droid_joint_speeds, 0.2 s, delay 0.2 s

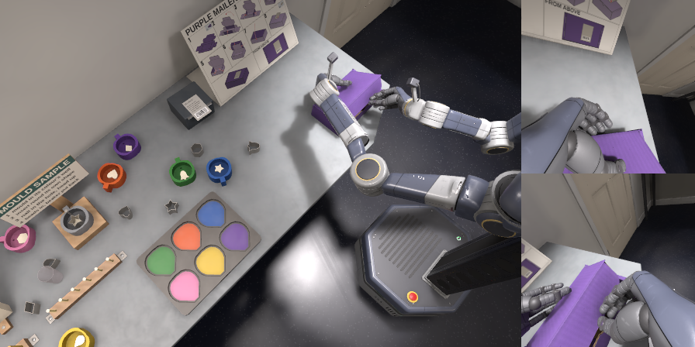R joints -22 19 -22 98 -36 -88 132, 526 -21 105, 69 40 -61, 30 -92 -27, 3, tips 15 38 124, 20 55 124, 4 57 126, -13 57 121, -28 59 109. L joints 14 69 -78 38 107 -50 37, 660 -17 92, -28 -82 -50, -87 1 48, 51, tips 16 -14 125, 21 -79 125, 4 -80 125, -12 -81 121, -27 -83 110. Torso joints 574. Base. Camera 279 775 1183, 28 -29 -92, -71 -70 1

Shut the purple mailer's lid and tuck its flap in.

[-0.01, 0.28, 0.11, -0.21, 0.25, -0.31, -0.18, 0.94, 0.000, 0.000, 0.000, 0.005, 0.008, 0.001, 0.000, 0.000, 0.000, 0.000, 0.000, 0.000, 0.000, 0.000, 0.000, 0.05, -0.05, 0.02, 0.07, -0.01, 0.06, -0.04, 0.48, 0.000, 0.000, 0.000, 0.000, 0.000, 0.000, 0.000, 0.000, 0.000, 0.000, 0.000, 0.000, 0.000, 0.000, 0.000, 0.000, 0.000, 0.000, 0.00]
